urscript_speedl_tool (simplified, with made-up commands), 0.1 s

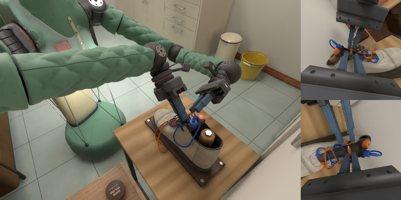R 87 420 316, 44 66 -61, 39 -75 -54, 8. L 135 421 347, -69 14 -71, -39 76 53, 18. Camera 582, -3 73 68, 100 4 0

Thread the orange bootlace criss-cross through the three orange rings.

right: speedl(in_tool([0.002, 0.004, 0.003, 0.00, 0.00, 0.00]), a=5)
right: rq_move(254)
left: speedl(in_tool([-0.003, -0.005, 0.001, 0.00, 0.00, 0.00]), a=5)
left: rq_move(213)
